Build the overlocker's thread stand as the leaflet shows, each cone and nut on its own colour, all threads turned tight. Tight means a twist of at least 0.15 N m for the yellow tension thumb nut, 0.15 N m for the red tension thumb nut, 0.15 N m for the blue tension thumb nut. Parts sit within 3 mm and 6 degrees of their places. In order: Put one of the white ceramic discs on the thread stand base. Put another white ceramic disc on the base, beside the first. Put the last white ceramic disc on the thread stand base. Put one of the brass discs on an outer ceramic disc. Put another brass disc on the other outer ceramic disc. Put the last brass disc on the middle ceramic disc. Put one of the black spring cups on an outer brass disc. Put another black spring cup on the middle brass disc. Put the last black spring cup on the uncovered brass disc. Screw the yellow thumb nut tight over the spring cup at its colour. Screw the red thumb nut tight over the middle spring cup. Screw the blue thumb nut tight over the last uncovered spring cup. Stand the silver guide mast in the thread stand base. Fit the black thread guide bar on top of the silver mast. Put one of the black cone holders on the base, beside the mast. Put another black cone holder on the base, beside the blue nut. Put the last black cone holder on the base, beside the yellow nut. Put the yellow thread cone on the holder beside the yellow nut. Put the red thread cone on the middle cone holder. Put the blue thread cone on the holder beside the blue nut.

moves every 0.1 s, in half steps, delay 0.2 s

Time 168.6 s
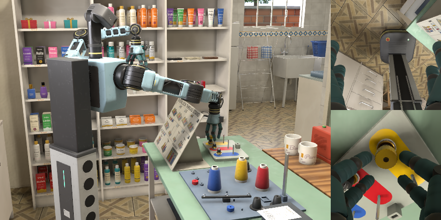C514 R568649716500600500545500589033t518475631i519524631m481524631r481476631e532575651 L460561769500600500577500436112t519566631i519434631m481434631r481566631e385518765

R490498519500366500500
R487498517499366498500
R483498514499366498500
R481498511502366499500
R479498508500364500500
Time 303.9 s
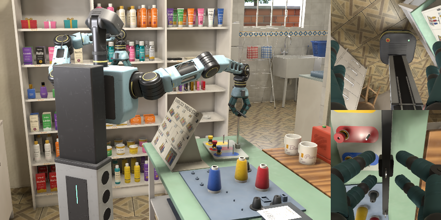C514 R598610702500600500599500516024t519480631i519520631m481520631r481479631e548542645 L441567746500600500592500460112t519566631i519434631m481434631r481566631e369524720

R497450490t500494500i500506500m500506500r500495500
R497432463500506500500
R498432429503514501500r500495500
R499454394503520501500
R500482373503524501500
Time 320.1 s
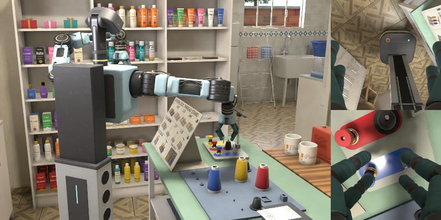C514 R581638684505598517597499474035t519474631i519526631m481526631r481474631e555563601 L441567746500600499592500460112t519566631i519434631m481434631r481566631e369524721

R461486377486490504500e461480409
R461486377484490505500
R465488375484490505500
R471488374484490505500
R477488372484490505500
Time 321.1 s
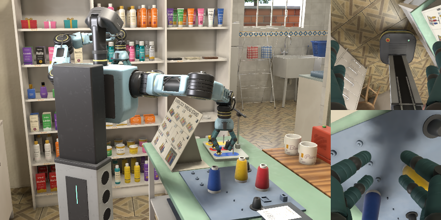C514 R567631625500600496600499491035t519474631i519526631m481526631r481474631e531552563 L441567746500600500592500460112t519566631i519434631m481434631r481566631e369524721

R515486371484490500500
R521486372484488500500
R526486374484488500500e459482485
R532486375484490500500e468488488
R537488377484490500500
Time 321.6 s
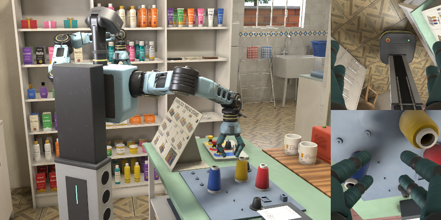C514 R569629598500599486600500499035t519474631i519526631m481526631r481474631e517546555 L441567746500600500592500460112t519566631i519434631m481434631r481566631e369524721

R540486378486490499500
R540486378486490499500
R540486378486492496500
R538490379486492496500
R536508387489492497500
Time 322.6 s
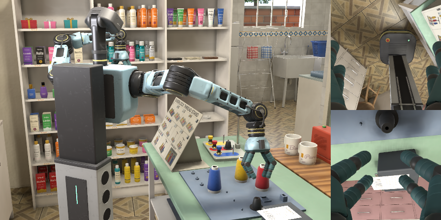C514 R586630544504595468599501513035t519474631i519526631m481526631r481474631e514546553 L441567746500600500592500460112t519566631i519434631m481434631r481566631e369524721

R497538499
hold
R498502501500500500500
hold
hold
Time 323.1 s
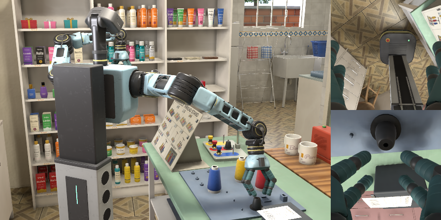C514 R586645543505594466599500515035t519474631i519526631m481526631r481474631e518553554 L441567746500600500592500460112t519566631i519434631m481434631r481566631e369524721

R499512498
R499524498
R497530499
R498528501
R497522499
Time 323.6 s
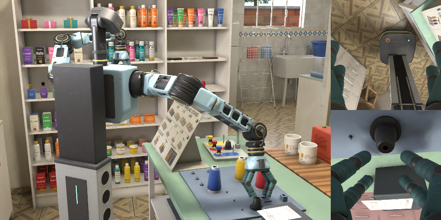C514 R586647543505594466599500514035t519474631i519526631m481526631r481474631e519554555 L441567746500600500592500460112t519566631i519434631m481434631r481566631e369524721

R497516499
R497510499
hold
hold
hold
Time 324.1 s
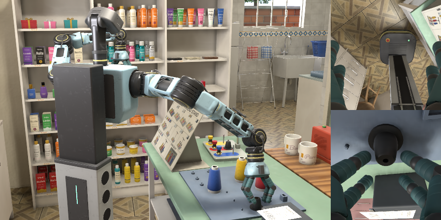C514 R586652543505594466599500514035t519474631i519526631m481526631r481474631e521556555 L441567746500600500592500460112t519566631i519434631m481434631r481566631e369524721

Rt500511500i500494500m500489500r500511500
hold
Rt500505500i500494500m500495500r500505500
Rt500501500i500498500m500498500r500502500
Rt500504499i500493498m500496499r500504499
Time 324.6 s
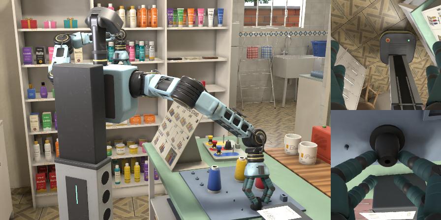C514 R586652543505594466599500514024t519482631i519523632m481518631r481482631e521556555 L441567746500600500592500460112t519566631i519434631m481434631r481566631e369524721

Rt500508497i500488496m500491497r500509497
Rt500509497i500487495m500490496r500510496
Rt500509497i500486496m500491497r500509497
Rm500495498r500505498
hold
hold
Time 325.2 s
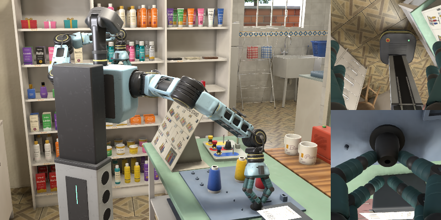C514 R586652543505594466599500514022t519483631i519521631m481509628r481491628e521556555 L441567746500600500592500460112t519566631i519434631m481434631r481566631e369524721

R497484499
R497464499
R497434499
R499406498
R497384499
R497374499e463456492
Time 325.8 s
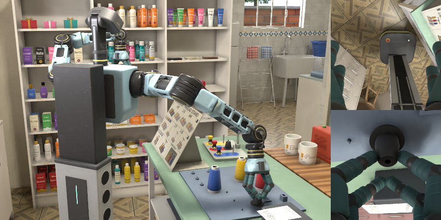C514 R586646543505594466599500515022t519483631i519521632m481507627r481493627e519553555 L441567746500600500592500460112t519566631i519434631m481434631r481566631e369524721

R498370504500496500500
R497376515500492500500
R493414552500488500500
R490458591501482502500
R487494618499478503500
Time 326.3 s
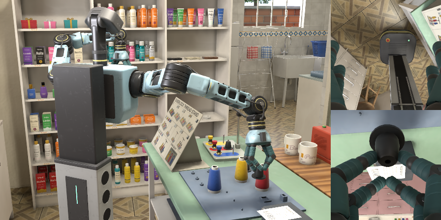C514 R586619544506594466599499517022t519483631i519521632m481507627r481493627e511542553 L441567746500600500592500460112t519566631i519434631m481434631r481566631e369524721

R487512630500476500500
R487518633500474500500e532504512
R487520633503472501500
R486518631503470501500
R486518631503470501500
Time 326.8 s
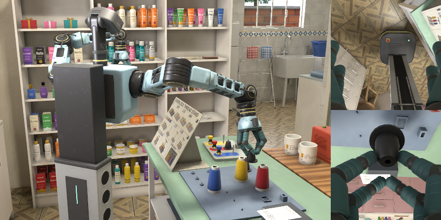C514 R584615569512594467594500533022t519483631i519521632m481507627r481493627e513539555 L441567746500600500592500460112t519566631i519434631m481434631r481566631e370524721

R486518631501468502500
R486518631500468500500e564522535
R485518629502468499500e563528537
R487518630502468499500e568532546
R489518629503468501500e570536554
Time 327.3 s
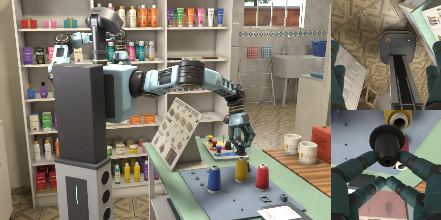C514 R583619597518594470585501553022t519483631i519521632m481507627r481493627e526541561 L441567746500600500592500460112t519566631i519434631m481434631r481566631e369524721

R492518630503468501500
R493518629502468499500
R496518629500468500500
R499518630502470499500
R505518629502472499500
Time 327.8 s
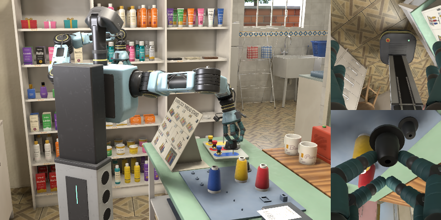C514 R581624627525594476569500572022t519483631i519521632m481507627r481493627e542550574 L441567746500600500592500460112t519566631i519434631m481434631r481566631e369524721

R515518625502472499500
R525516624502474499500
R537518620502476499500
R545520610502478499500
R538524582502484499500
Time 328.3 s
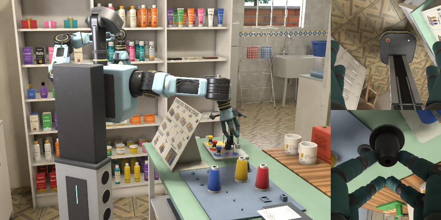C514 R584629660529594482549501587022t519483631i519521632m481507627r481493627e554561596 L441567746500600500592500460112t519566631i519434631m481434631r481566631e369524721

R526524552
R511516524
R504506507501498497500
hold
R499498498502498499500
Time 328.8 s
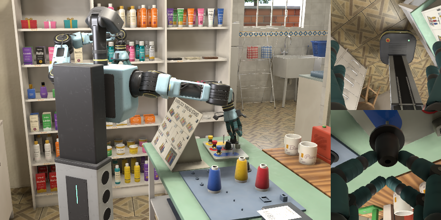C514 R592635677530594486540501592022t519483631i519521632m481507627r481493627e556569612 L441567746500600500592500460112t519566631i519434631m481434631r481566631e369523721

R499498498
hold
hold
R497500495502500499500
R498502492
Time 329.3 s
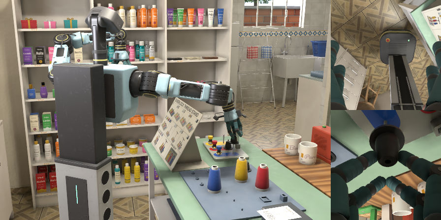C514 R592635678531594487539500592022t519483631i519521632m481507627r481493627e556569612 L441567746500600500592500460112t519566631i519434631m481434631r481566631e369523721

R498504492502500499500
R497508495
R496510498
R497510499
R497510499
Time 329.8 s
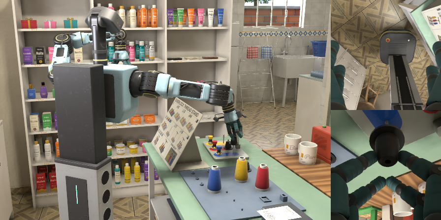C514 R592636677532594488539499592022t519483631i519521632m481507627r481493627e556569610 L441567746500600500592500460112t519566631i519434631m481434631r481566631e369523721

R497510499
R497512499
R497510499
R497510499
R498510497
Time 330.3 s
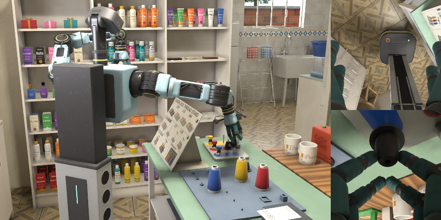C514 R592639677532594488539499592022t519483631i519521632m481507627r481493627e556570611 L441567746500600500592500460112t519566631i519434631m481434631r481566631e369523721

R498512497
R497510499
R497510499
R497510499
R496512498
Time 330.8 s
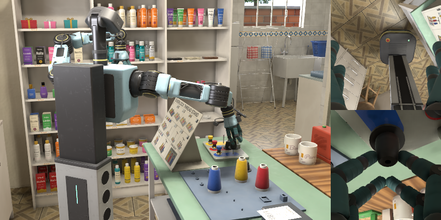C514 R592642677532594488539499592021t519484631i519521632m481507627r481493627e556571611 L441567746500600500592500460112t519566631i519434631m481434631r481566631e369523721

R496510498
R499510498
R499510498
R499510498
R496510498t500507498i500485495
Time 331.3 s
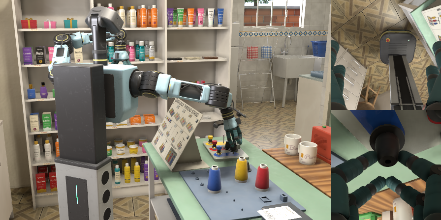C514 R592645677532594488539499592021t519484631i519521632m481507627r481493627e556571612 L441567746500600500592500460112t519566631i519434631m481434631r481566631e369523721

R496512498
R497512499
R499512498
R499510498
R499510498
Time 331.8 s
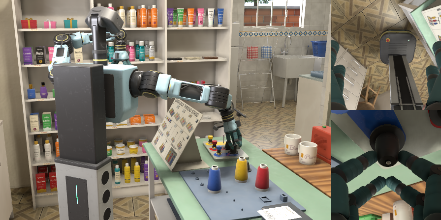C514 R592648677532594487539499592022t519483631i519521632m481507627r481493627e555572613 L441567746500600500592500460112t519566631i519434631m481434631r481566631e369523721

R498510497
hold
hold
hold
R497502499500500500500
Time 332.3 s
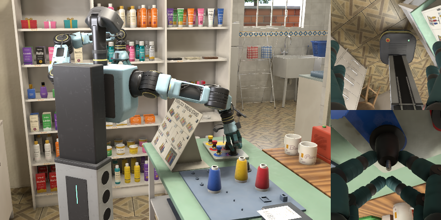C514 R592650677532594488539499592022t519483631i519521631m481507627r481493627e555573613 L441567746500600500592500460112t519566631i519434631m481434631r481566631e369523721

hold
Rt500504499i500493498
Rt500501500i500501500m500499500r500499500
Rt500498500i500502500m500502500r500498500
Rt500496500i500504500m500505500r500496500
R499500498t500492500i500506500m500512502r500490502
Rm500513503r500488503
Rt500496500i500500499m500511503r500489503
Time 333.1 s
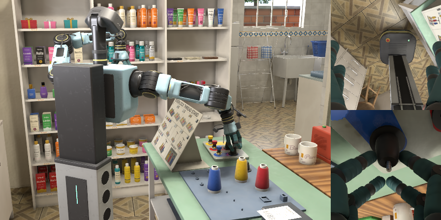C514 R592650677531594488539499592027t519481631i519524632m481509628r481491628e555573613 L441567746500600500592500460112t519566631i519434631m481434631r481566631e369524721

Rt500499500i500497500m500507502r500492502
Ri500497500m500505501r500495501
Ri500498500
R497498499r500498500
hold
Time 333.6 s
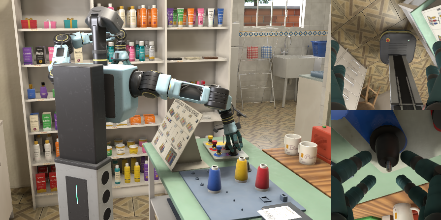C514 R592650676532594488539499592034t519475631i519525631m481523631r481477631e555573613 L441567746500600500592500460112t519566631i519434631m481434631r481566631e369523721

hold
R496478498
R494456494502504503500t500499500i500501500m500502500r500498500
R480436481506512510500
R464434461508520518500
R460456431512528525500
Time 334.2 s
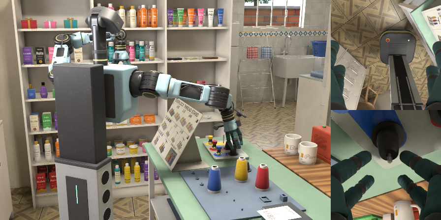C514 R591646676530595488540499592034t519475631i519525631m481525631r481475631e555572612 L441567746500600500592500460112t519566631i519434631m481434631r481566631e369523721

R467486403514532529500
R493506388519536533500
R517512382522538534500
R538514381523540533500e477460432
R546514383524538530500e475470445
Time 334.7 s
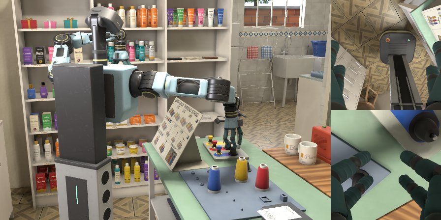C514 R585640658509600495560499580035t519474631i519526631m481526631r481474631e554562595 L441567746500600500592500460112t519566631i519434631m481434631r481566631e369524721

R549516389523534524500e480484458
R547518397520528519500
R535522420514520513500
R522522446508512507500
R508516474504506502500
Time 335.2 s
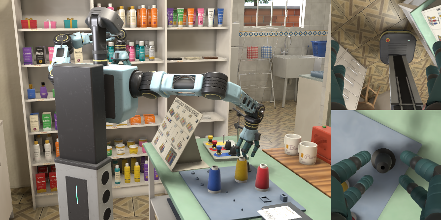C514 R595645633489599514579500561036t519474631i519526631m481526631r481474631e548555583 L441567746500600500592500460112t519566631i519434631m481434631r481566631e369524721

hold
hold
hold
hold
Re501510497
hold
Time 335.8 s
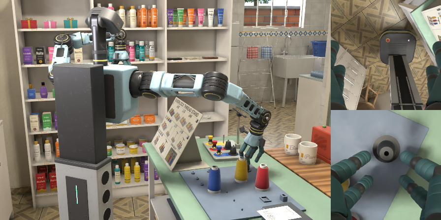C514 R597647629488598517582500558036t519474631i519526631m481526631r481474631e548555583 L441567746500600500592500460112t519566631i519434631m481434631r481566631e369524721

Re495520491 Le503500501
Re494524490 Le503500501
Re494528490 Le503500501
Re493526492
Re495526491 Le501502502
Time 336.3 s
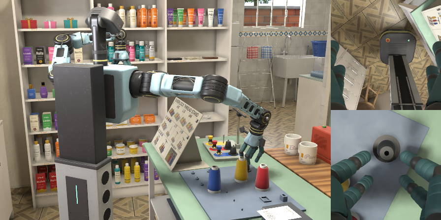C514 R597647629488598517582500558036t519474631i519526631m481526631r481474631e547558581 L441567746500600500592500460112t519566631i519434631m481434631r481566631e369524721

Re493528492
Re494530494
Re491534492
Re492532493
hold
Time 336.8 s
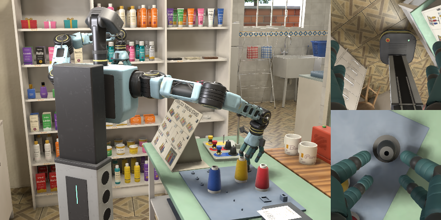C514 R597647629488598516582500558036t519474631i519526631m481526631r481474631e546565578 L441567746500600500592500460112t519566631i519434631m481434631r481566631e369524721

hold
hold
hold
R499510498
R500522500502500499500
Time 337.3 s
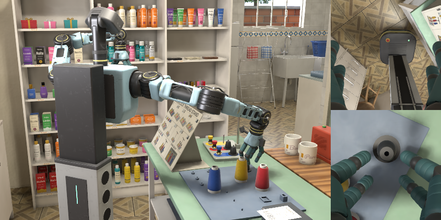C514 R597647629488598516581500558036t519474631i519526631m481526631r481474631e545569577 L441567746500600500592500460112t519566631i519434631m481434631r481566631e369524721

R500528500
R498526501
R497520499e511488515
R497516499
hold
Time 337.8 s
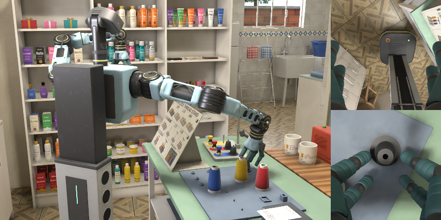C514 R598653629488598517581500558036t519474631i519526631m481526631r481474631e546568579 L441567746500600500592500460112t519566631i519434631m481434631r481566631e369524721

hold
hold
Rt500507500i500494500m500494500r500506500
Rt500502500i500497500m500498500r500502500
Rt500505498i500492498m500493498r500507498
Rt500506500i500494500m500495500r500505500
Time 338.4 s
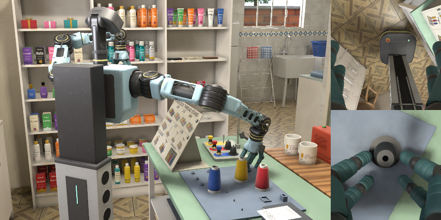C514 R598654629488598517582500558030t519477631i519523631m481524631r481476631e547567581 L441567746500600500592500460112t519566631i519434631m481434631r481566631e369524721

Rt500505500
Rt500498501i500501501m500497501r500503501
Ri500501500m500496501r500504501
Rt500504499i500494498m500497499r500503499
Rt500509497i500489496m500493497r500507497
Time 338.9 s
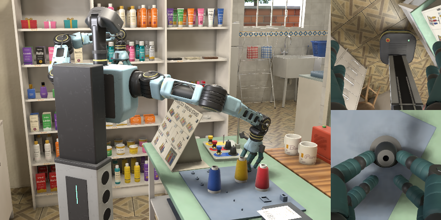C514 R598654629488598517582500558025t519479632i519520632m481518631r481482631e547567581 L441567746500600500592500460112t519566631i519434631m481434631r481566631e369524721

Rt500511497i500486496m500491496r500509496
Ri500487496
hold
Rt500508498
hold
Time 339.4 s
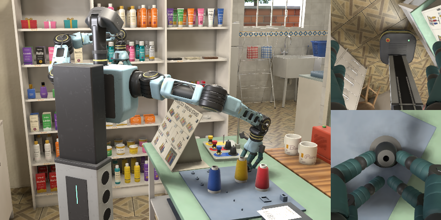C514 R598654629488598517581500558021t519482631i519519631m481509628r481491628e547567581 L441567746500600500592500460112t519566631i519434631m481434631r481566631e369524721

hold
R497494499 L497494499
R497480499e502480503 L497482499e502482499
R496462498e502462503 L496464498e502464499
R496450498e502450503 L496452498e502450499
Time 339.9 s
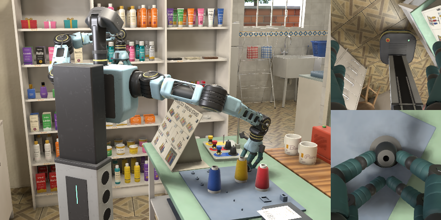C514 R598654629488598517581500558021t519482631i519519631m481508627r481492627e547567581 L441566746500600500592500460112t519566631i519434631m481434631r481566631e369524721

R497448499e502450503 L496450498e503450501
R497456499e503454505 L497458499e503456501
R499472498e503470505 L497474499e503472501
hold
hold
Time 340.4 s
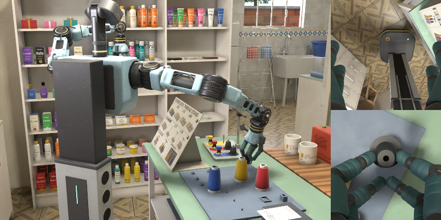C514 R597644629488598517582500558021t519482631i519519631m481508627r481492627e547557581 L441556746500600500592500460112t519566631i519434631m481434631r481566631e369514721

hold
B502502499
B509508495
B521518488
B531527482
